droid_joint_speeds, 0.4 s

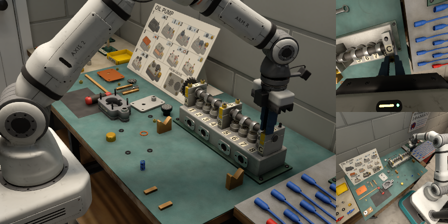R joints 23 37 87 0 56 165, 611 -236 150, 0 1 -100, -15 -99 -1, 12. Torso joints 482. Base. Camera -135 -857 709, 50 72 -48, 83 -56 1

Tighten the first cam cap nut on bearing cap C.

[0.00, 0.00, 0.00, 0.00, 0.00, 0.00, 0.75, 0.000, 0.000, 0.000, 0.000]
